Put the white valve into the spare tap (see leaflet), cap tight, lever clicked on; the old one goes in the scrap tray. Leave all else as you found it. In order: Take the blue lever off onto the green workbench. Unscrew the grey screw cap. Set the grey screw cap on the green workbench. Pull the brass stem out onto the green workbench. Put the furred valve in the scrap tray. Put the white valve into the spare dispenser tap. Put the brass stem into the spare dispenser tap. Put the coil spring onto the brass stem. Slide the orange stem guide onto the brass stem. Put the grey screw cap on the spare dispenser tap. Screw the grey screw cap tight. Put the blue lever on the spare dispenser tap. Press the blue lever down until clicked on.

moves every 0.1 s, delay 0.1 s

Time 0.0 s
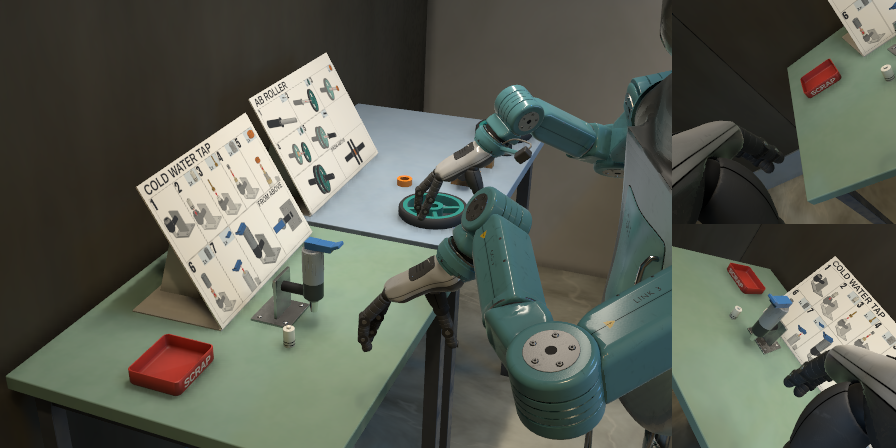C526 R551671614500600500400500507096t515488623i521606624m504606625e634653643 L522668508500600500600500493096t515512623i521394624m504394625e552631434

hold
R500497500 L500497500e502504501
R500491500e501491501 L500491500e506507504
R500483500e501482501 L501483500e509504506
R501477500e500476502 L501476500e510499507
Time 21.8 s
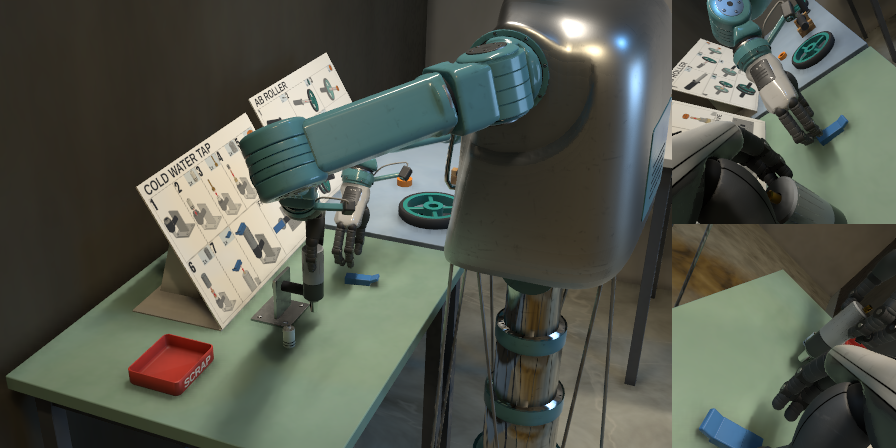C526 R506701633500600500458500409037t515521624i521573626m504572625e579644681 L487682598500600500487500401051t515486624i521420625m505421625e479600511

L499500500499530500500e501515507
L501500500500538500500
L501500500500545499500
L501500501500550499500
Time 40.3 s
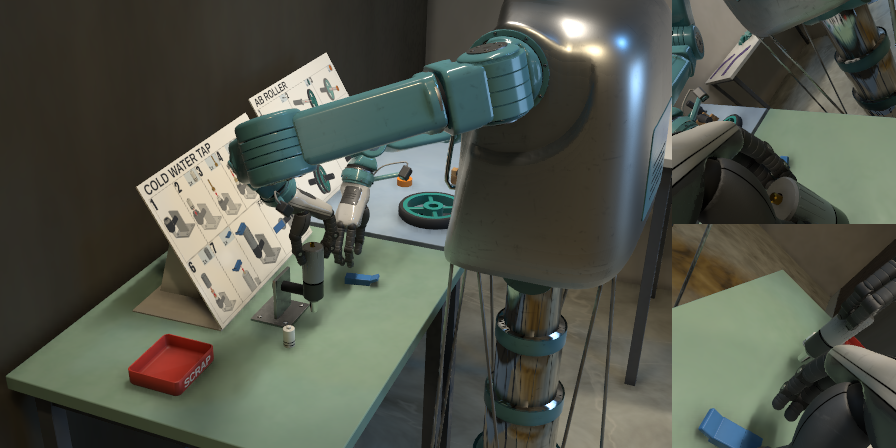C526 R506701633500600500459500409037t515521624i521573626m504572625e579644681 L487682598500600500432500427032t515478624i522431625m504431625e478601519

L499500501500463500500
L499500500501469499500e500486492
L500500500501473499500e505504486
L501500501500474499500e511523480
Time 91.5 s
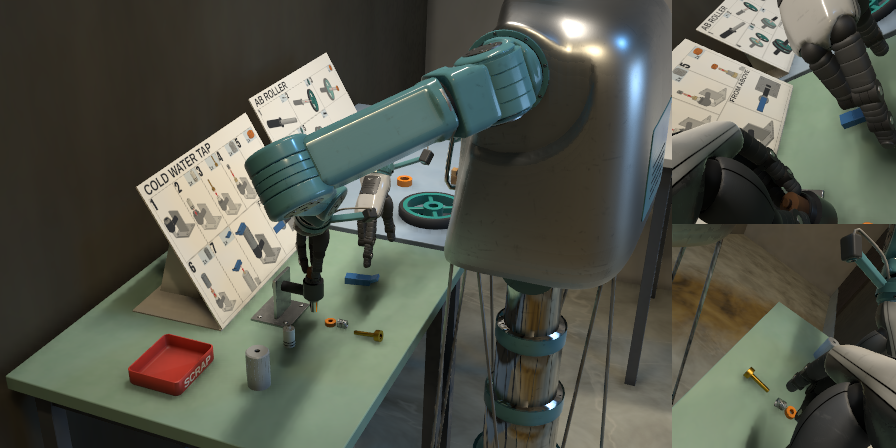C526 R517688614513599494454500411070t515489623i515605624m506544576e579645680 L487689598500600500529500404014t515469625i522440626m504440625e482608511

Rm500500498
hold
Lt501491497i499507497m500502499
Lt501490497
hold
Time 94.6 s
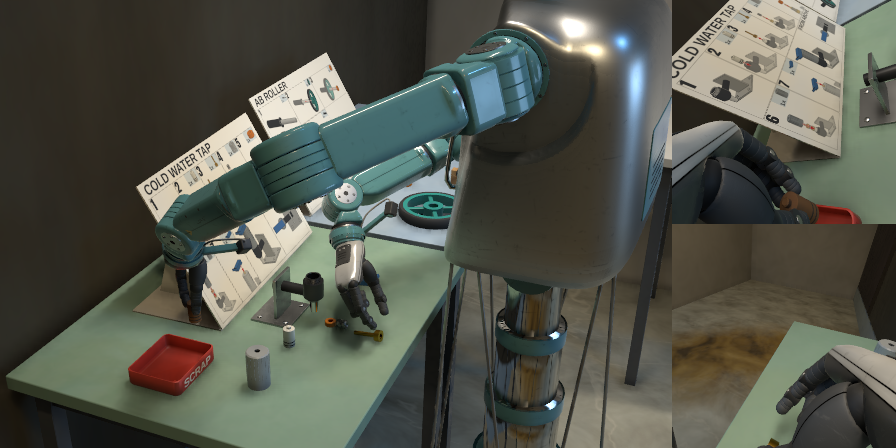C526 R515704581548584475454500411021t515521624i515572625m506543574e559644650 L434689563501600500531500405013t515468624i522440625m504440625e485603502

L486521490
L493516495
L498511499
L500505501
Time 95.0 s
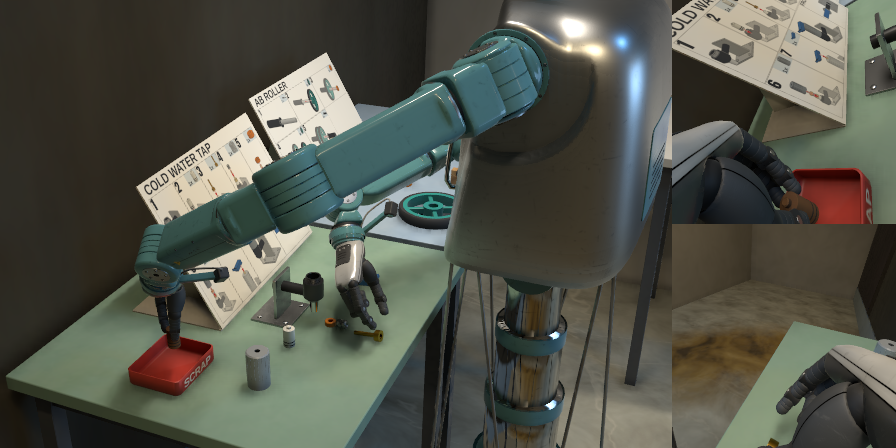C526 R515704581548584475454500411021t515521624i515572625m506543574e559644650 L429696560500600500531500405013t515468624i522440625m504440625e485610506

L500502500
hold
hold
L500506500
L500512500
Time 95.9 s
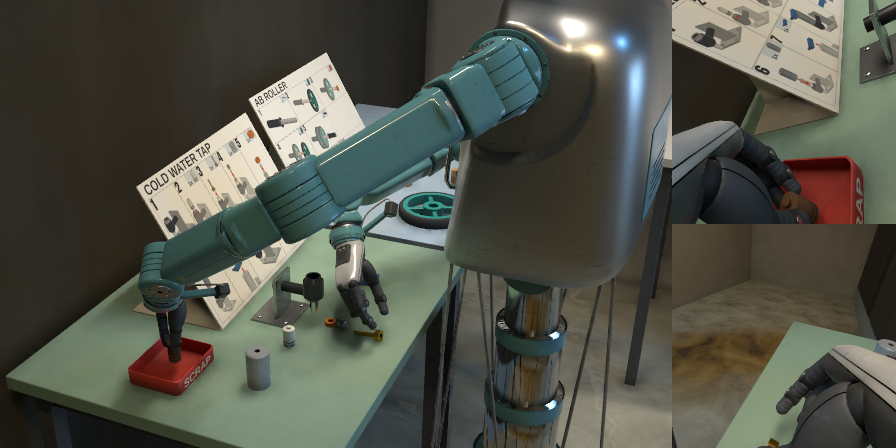C526 R515704581548584475454500411021t515521624i515572625m506543574e559644650 L429703560500600500532500405013t515468624i522440625m504440625e485615509

L500508500
L500505500
hold
hold
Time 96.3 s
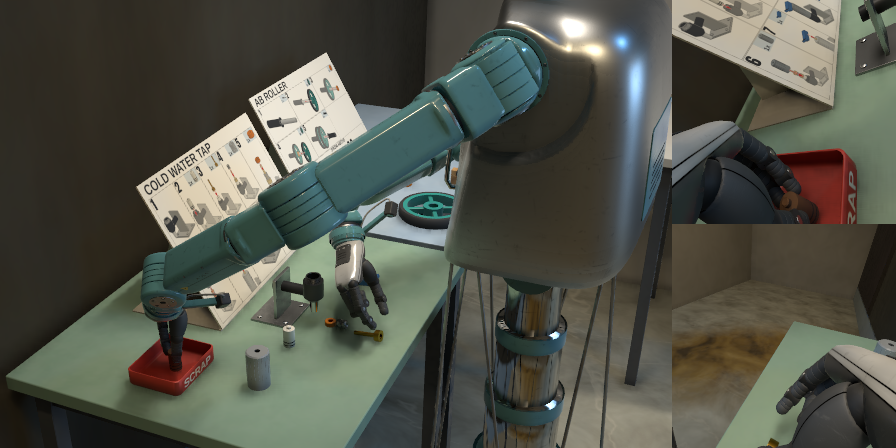C526 R515704581548584475454500411021t515521624i515572625m506543574e559644650 L429707560500600500531500405013t515468624i522440625m504440625e486618512

L500500500
hold
R500501500 Lt502490498i499508498m500501500
R500505500500502499500 Lt501497499i499503499
R500510500500503499500e500500500 L500501500t500501500i500499500m500499500
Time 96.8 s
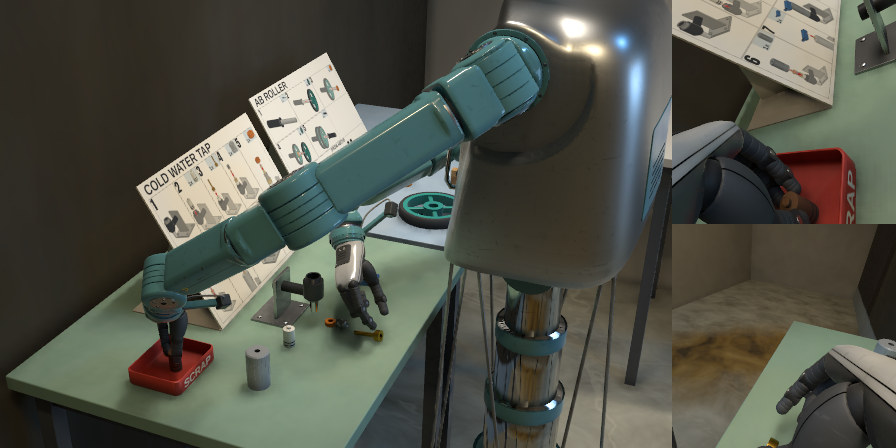C526 R515704581548584475454500411021t515521624i515572625m506543574e559644650 L429707560500600500531500405014t515468625i522440626m504439625e486618512

R500514500500502500500e497498499 Lt500501500
R499515501t500503500i500497500e495497497 L500500500t500501500i500498500m500498500
R500514500t500505500i500495500e496497494 L500497500t500502500i500498500m500497500
R500512500t500505500e497497493 L500495500t500506500i500493500m500494500
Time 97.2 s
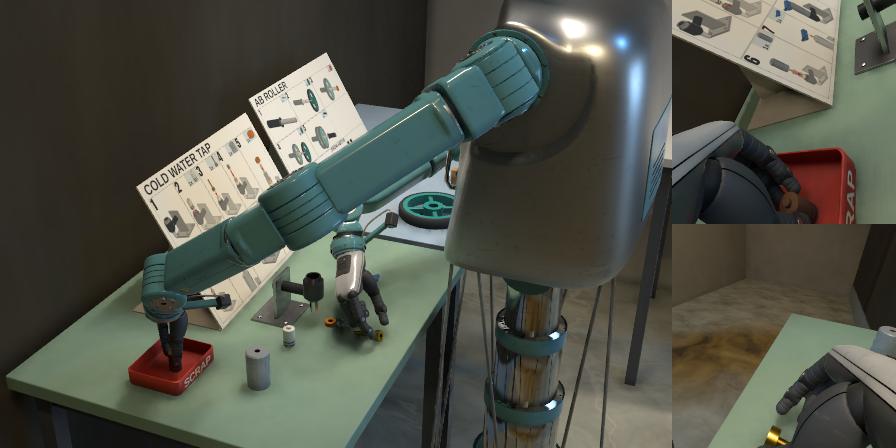C526 R515710581548584474452500412019t515522624i516571626m506543574e557643649 L429707560500600500531500405018t515471625i522438626m504438625e486618511

R500508500t500505500i500495500m500500501e497497495 L500491500t500508500i500490500m500491500
R500505500t500504500i500495500e498498497 L500487500
R500503500t500504500i500495500e499499499 L500482500i499496500e496483490
Rt500504500i500495500 L502479500m500498500
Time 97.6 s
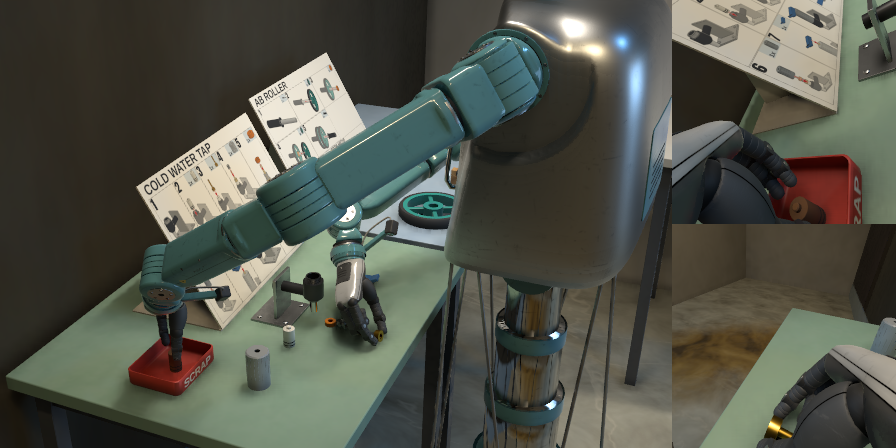C526 R515713581548584474452500412010t515528624i516565626m506543574e556642647 L429702560500600500531500405034t515478625i522429626m504429625e485615509

Rt500504500i500494500 L509476503500505500500
R500500500t500501499i500498499 L519475508500510500500
Rt500509497i501490496m500500498 L532478514500515500500t501500500
Rt502518494i503482493m500500497 L543483518500517499500
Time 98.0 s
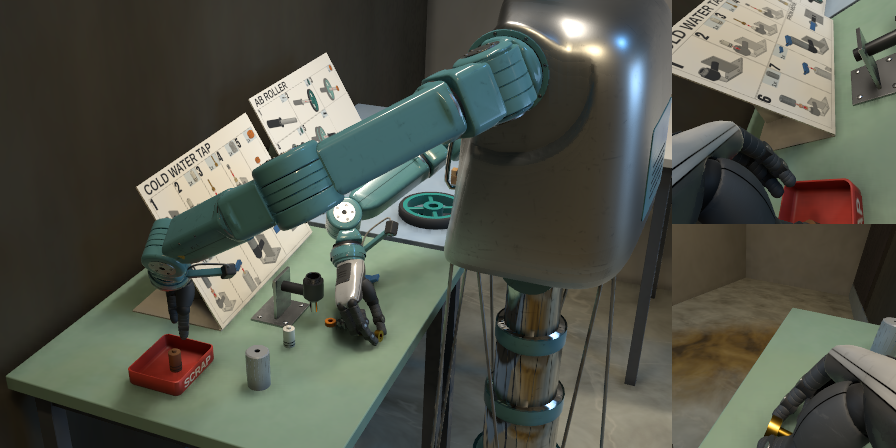C526 R515713581548584474452500412007t515530624i515561625m506544574e556642647 L437691563499600500519500402036t515479625i521428626m504428625e485605501

Rt502524492i504478491 L549490520500518499500
Rm500500497 L550495520500518499500e501492494
Rm500500497 L551501520500518499500e499495499
Rt503522492m500500497 L549505521500518499500
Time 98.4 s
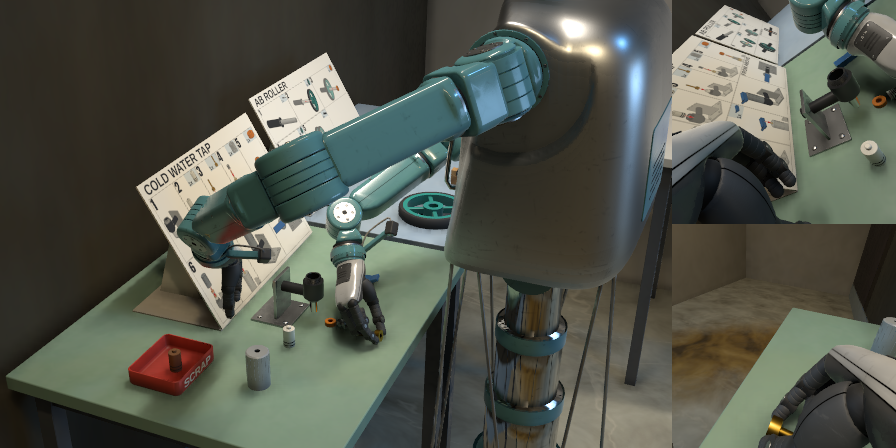C526 R515713581548584474452500412006t515531624i516561625m506544571e556642647 L455689570500600500496500400035t515479625i521428626m504428625e486602498

Rm500500497 L544510519501518500500
L538514516500518500500
Rm500500497 L527517511500516499500
L516519507500513499500
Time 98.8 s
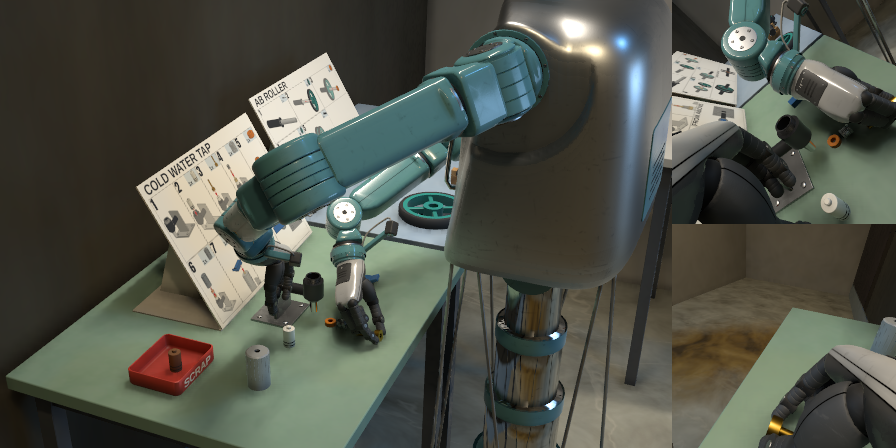C526 R515713581548584474452500412006t515531624i516561625m506544567e556642647 L474694577500600500467500405036t515479625i521428626m504428625e485605502

Rm500500497 L507515503500507500500
L502509501500503500500
Rm500501497
L499501500
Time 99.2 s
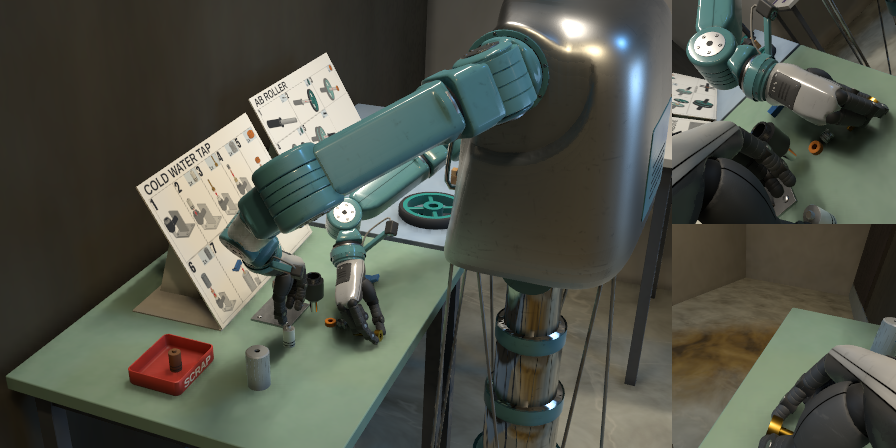C526 R515713581548584474452500412006t515531624i516561625m506544565e556642647 L476699578500600500461500408036t515479625i521428626m504428625e485608504

hold
hold
L500504500
L500508499
L501512499
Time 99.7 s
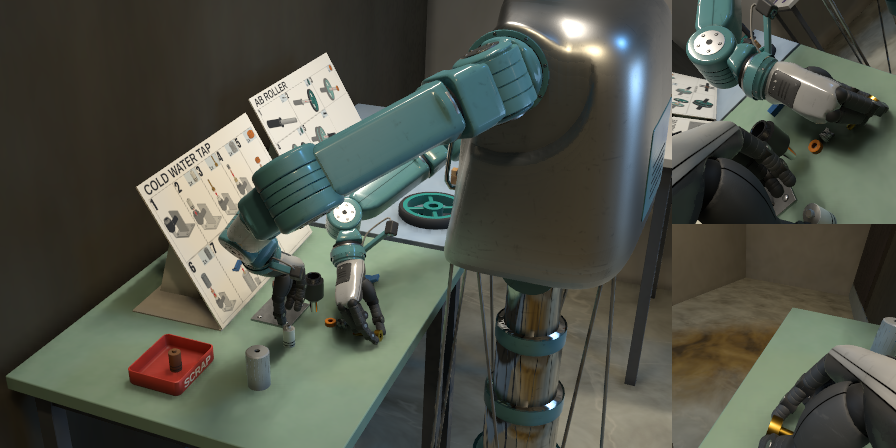C526 R515713581548584474452500412006t515531624i516561625m506545563e556642647 L476700578500600500461500408036t515479625i521428626m504428625e485609505

L500514500t500496500i500504500m500503500
Rt504522492 L500515500t500494500i500506500m500505500e500507506
L500513500i500506500m500505500e500506506
L500509500t500495500i500506500m500505500e501505503
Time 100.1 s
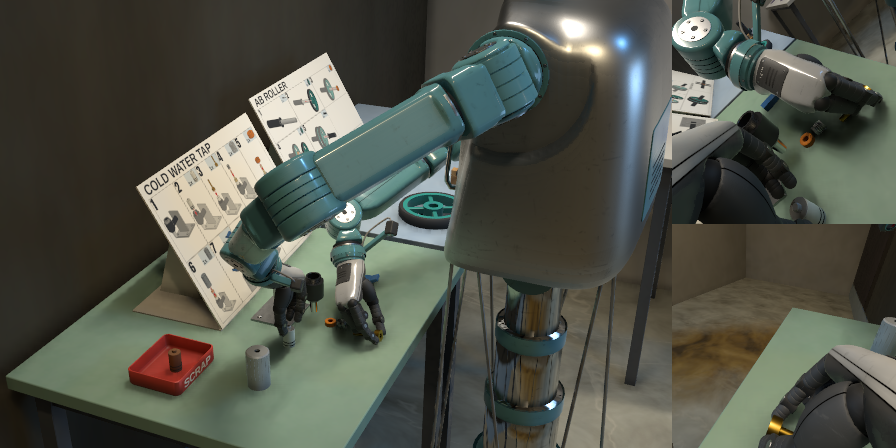C526 R515713581548584474452500412006t515531624i516561625m506545563e556642647 L476706578500600500461500408028t515475625i521433626m504432625e485613507

L500506500t500495500i500506500m500505500e502504501
Lt500495500i500506500m500505500e500501501
Lt500495500i500506500m500505500
Lt499500500i500501500m500505500
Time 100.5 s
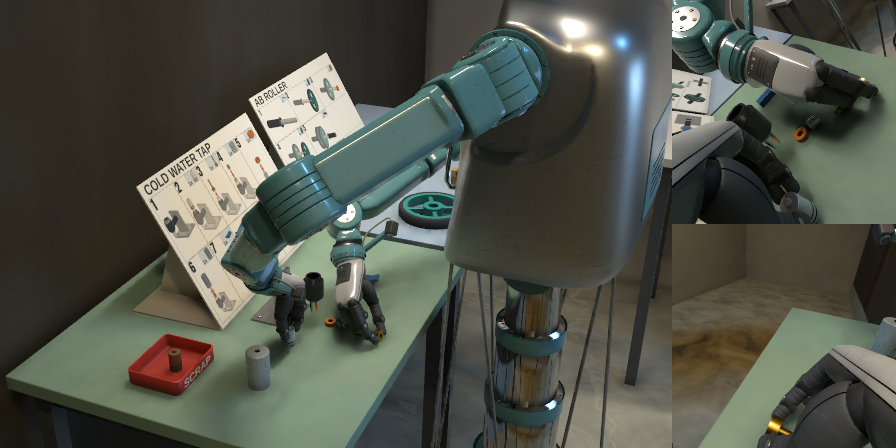C526 R515713581548584474452500412006t516531624i516561625m506545563e556642647 L476708578500600500461500408017t516470625i521439626m504437625e485614508

Li500501499m500505500
R500499500 Lt500500499m500503500
R500496500 Lt501492498i500506498m500500499
R500492500 Lt501487497i500508498m500501499
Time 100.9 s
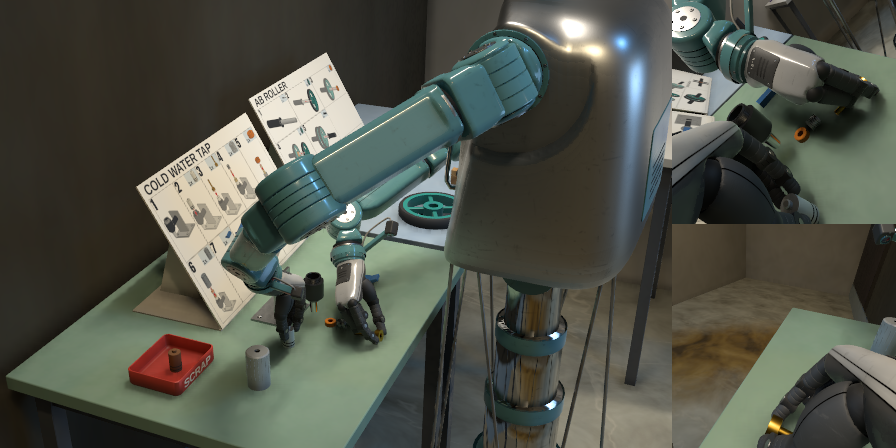C526 R515713581548584474452500412006t516531624i516561625m506545563e556642647 L476708578500600500461500408016t515471625i521439626m504441626e485614508

R500487501e497495514
R500483501e495493517 Lm500503499
R499479500 Li499508498
R500478500500500500500
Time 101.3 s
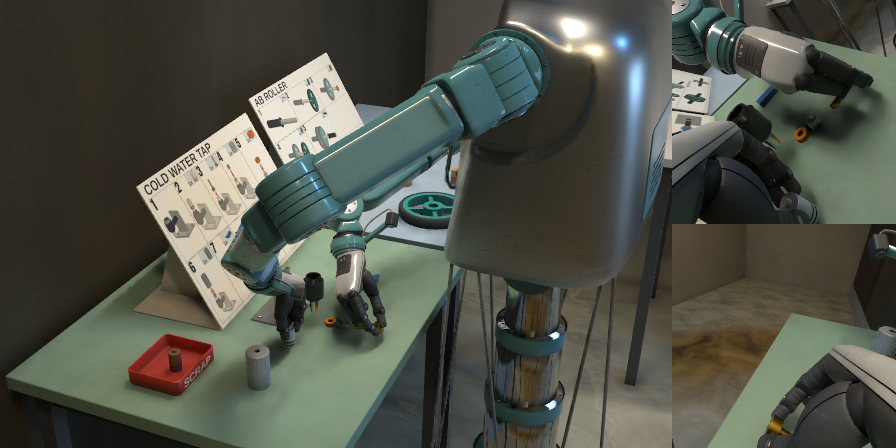C526 R515707581548584474452500412006t516531624i516561625m506545563e555640654 L476708578500600500461500408014t515469625i522440626m504440626e485614508

R500481501502499505500
R500484502504498510500
R500485505506497513500 Lt501489497i499508497
R500485508507496515500e501493521 Lm501503498
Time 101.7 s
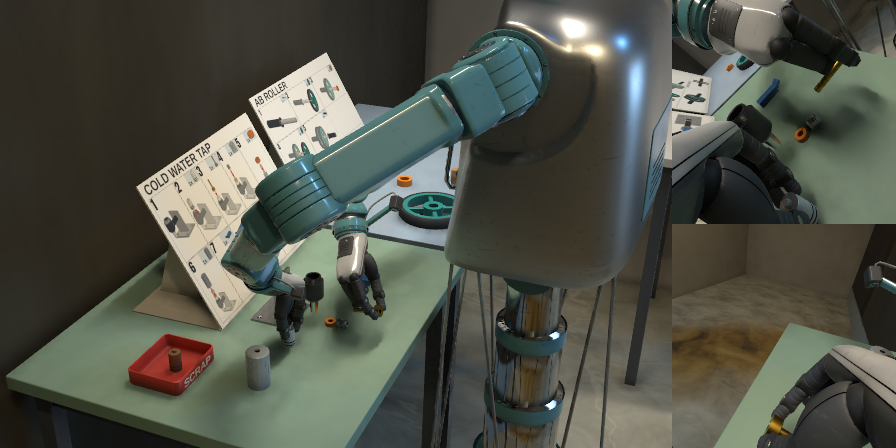C526 R514699582540589479453500412006t516531624i516561625m506545563e555637662 L476708578500600500461500408014t515469625i522441626m504440626e485614508

R500486510507495517500 Li499509497
R499487512507495517500 Lt502488497
R499489513507496517500 Lm500504499
R498490514506496517500
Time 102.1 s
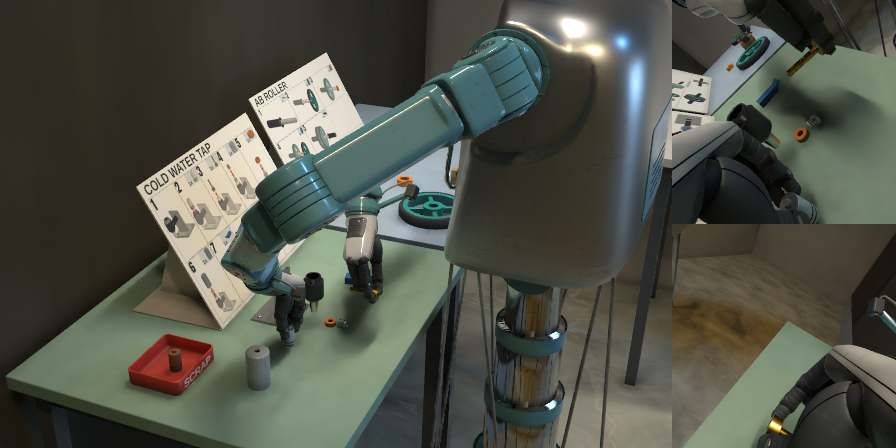C526 R514694586521597490459499409006t516531624i516561625m506545563e556635669 L476708578500600500461500408014t515469625i521441626m504440625e485614508

R499491514506496517500
R498491515506496518500 Lt502487496
R498492515506495518500
R499494515506495517500 Lm500504498
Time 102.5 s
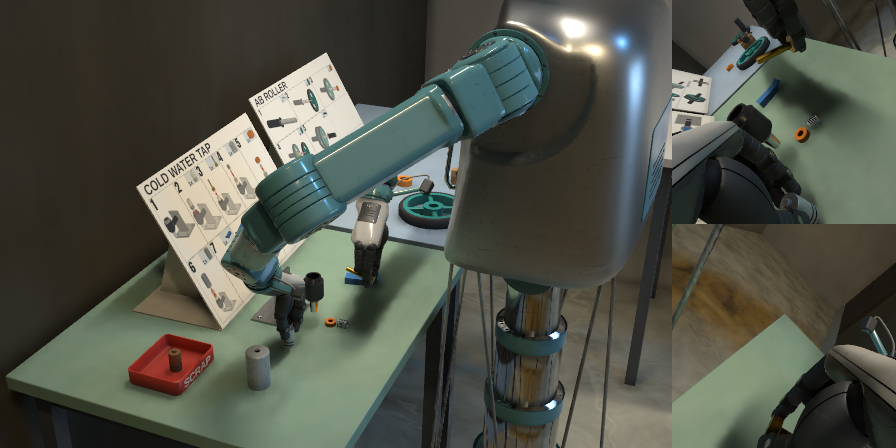C526 R512690593495600500464498407006t516531624i516561625m506545563e558633677 L476708578500600500461500408013t515469625i521441626m504441625e485614508

R499494515505496517500 L500497500t502487496i499510497
R498494515505496518500 L500492500500499500500
R498495516504496518500 L500484500
R498495516504496518500 L501478500500499500500
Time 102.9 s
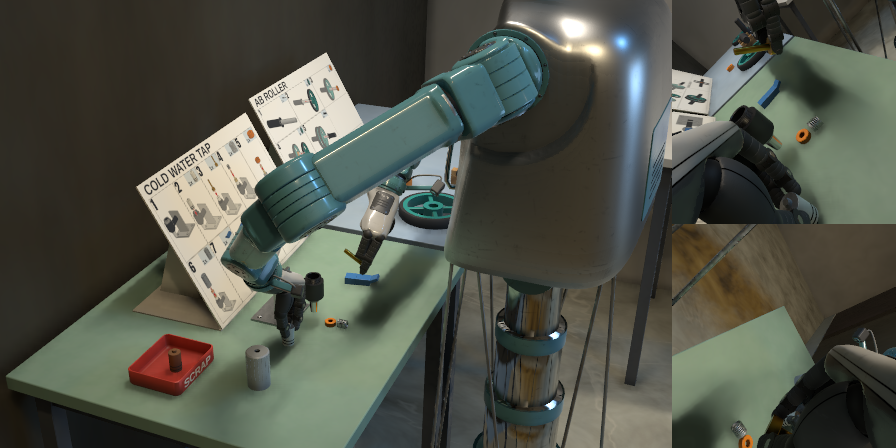C526 R510687601466594508472497404006t516531624i516561625m506545563e566633684 L476706578500600500461500408013t515469624i521441626m504441625e485611506

R499496516504496518500 L501470502500498500500
R498496516504496519500 L502464504500498500500
R498497517504496519500 L505459509500498500500e496475493
R498497517503496518500 L508458514500498500500e495475497
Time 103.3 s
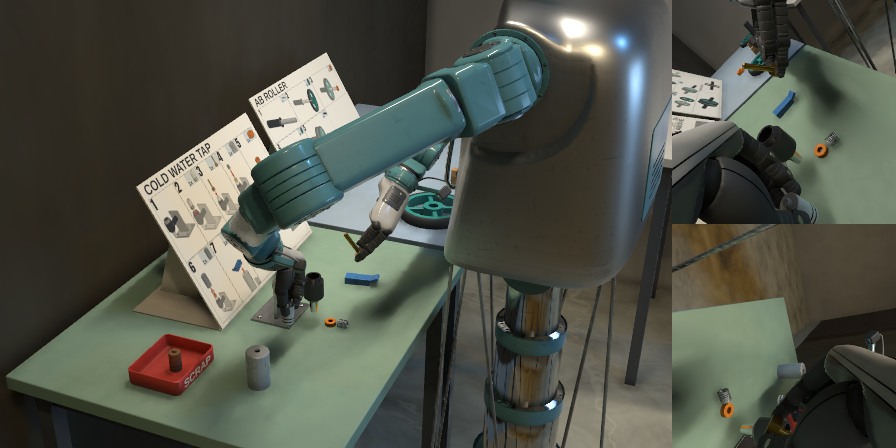C526 R508685608441580510479497402006t516531624i516561625m506545563e576636690 L477692579500600500464500407013t515469624i521441626m504441625e484602502

R498497517503496518500 L511462522500498499500e494479502
R497497516502496519500 L515469528500498499500e491485512
R497498514502496519500 L517483531500498500500e489490520
R498500513502496519500 L516497530500498500500
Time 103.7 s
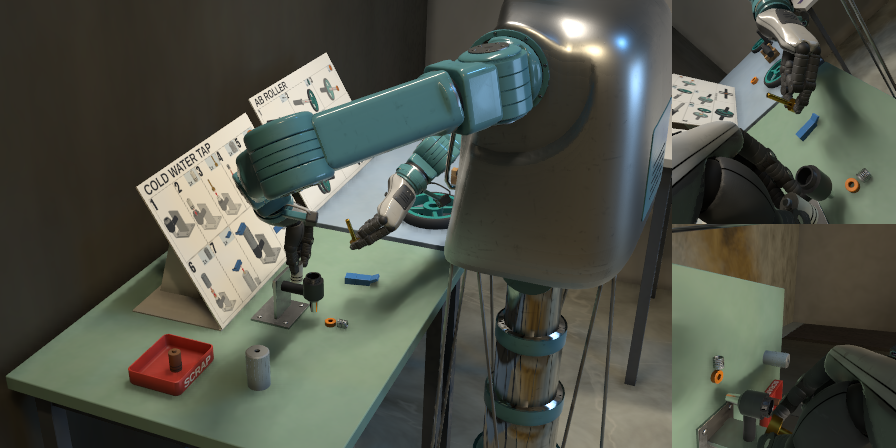C526 R507683614423564509485496401006t516531624i516561625m506545563e585637692 L482678587500600500466500406013t515469624i521441626m504441625e482596504

R499500510502496517500 L512508523500498499500
R500501507501497513500 L508514514
R500500503500498508500 L503512506501499500500
L500508501
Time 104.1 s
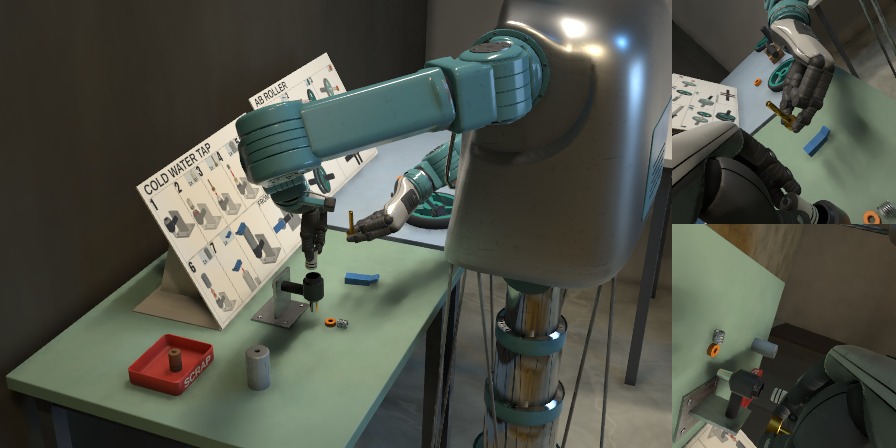C526 R506682618410544506491496400006t516531624i516561625m506545563e597642691 L487680597500600500469500405013t515469624i521441626m504441625e478597513

hold
hold
hold
L500501500501500498500
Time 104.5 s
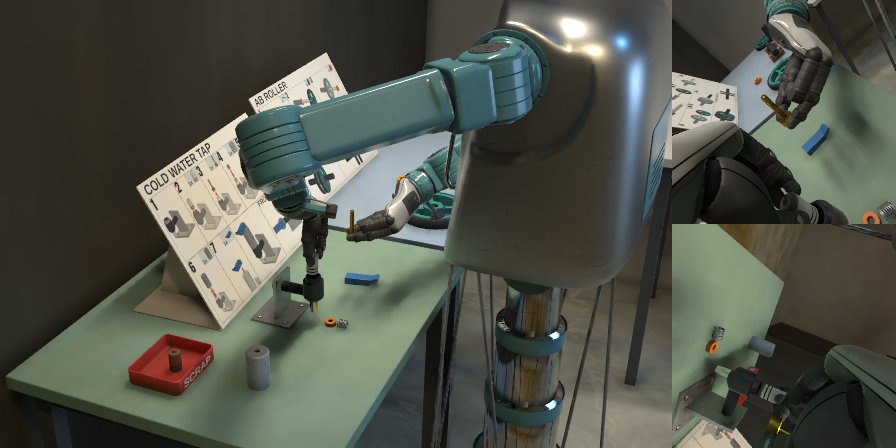C526 R506682618409541505492496400006t516531624i516561625m506545563e598643690 L487682598500600500469500405013t515469624i521441626m504441625e479598513

L500502500501500497500
L500504500
L500505500
L500505500
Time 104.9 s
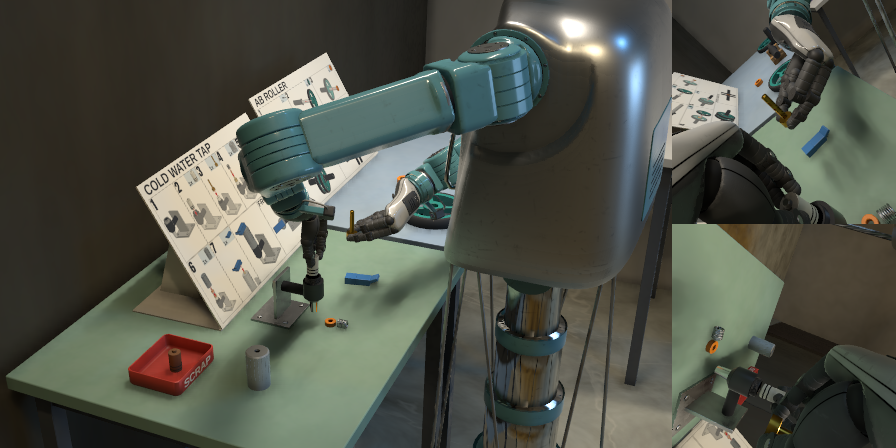C526 R506682618409541505492496400006t516531624i516561625m506545563e598643690 L487683598503600501469502405013t515469624i521441626m504441625e479599513

L500506500
L500507500
L500508500
L500508500
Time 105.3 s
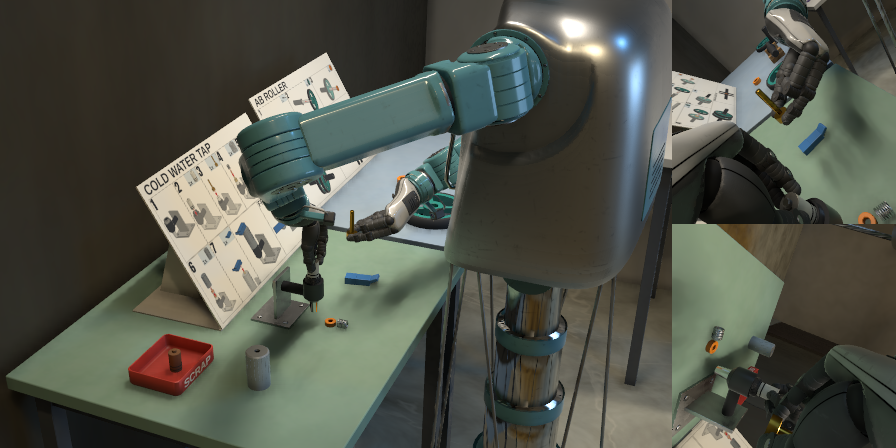C526 R506682618409541505492496400006t516531624i516561625m506545563e598643690 L487686598503600501469502405013t515469624i521441626m504441625e479601514

L500508500
L500506500
L500505500
hold
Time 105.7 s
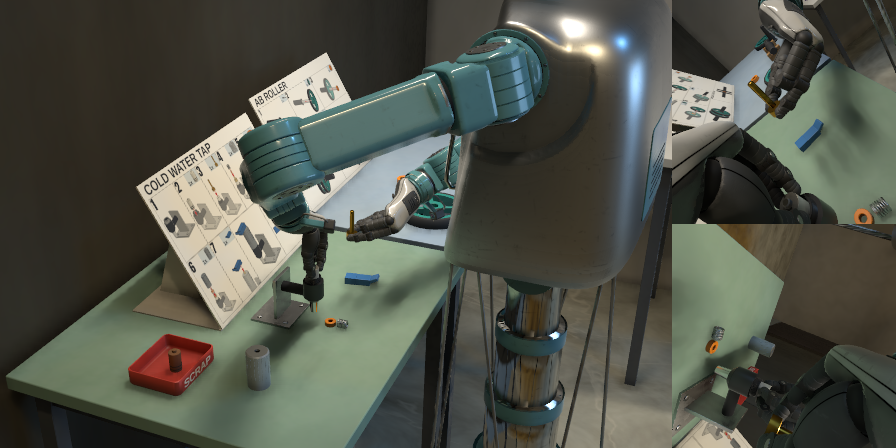C526 R506682618409541505492496400006t516531624i516561625m506545563e598643690 L487689598503600501469502405013t515469624i521441626m504441625e479603515

hold
hold
L500501500t500493498i500505498m500502499
Lt500501500i500501500m500501500
